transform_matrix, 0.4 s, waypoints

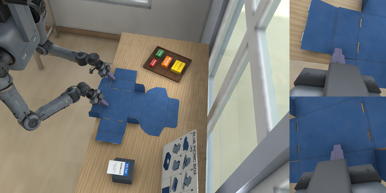R 488 -24 801, 59 9 -81, 0 -99 -11, 0. L 484 199 804, 58 0 -82, 0 -100 0, 0. Base. Camera 834 -971 2324, -5 57 -82, 99 16 4
right matrix: 0.811 -0.001 0.586 0.488 -0.063 -0.994 0.086 -0.024 0.582 -0.106 -0.806 0.801; gripper: 0.000
left matrix: 0.817 -0.005 0.577 0.484 -0.004 -1.000 -0.002 0.199 0.577 -0.001 -0.817 0.804; gripper: 0.000
base: 0.000 0.000 0.000

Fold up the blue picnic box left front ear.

right matrix: 0.814 -0.001 0.580 0.487 -0.060 -0.995 0.082 -0.024 0.577 -0.102 -0.810 0.792
left matrix: 0.818 -0.004 0.575 0.458 -0.003 -1.000 -0.002 0.231 0.575 0.000 -0.818 0.801
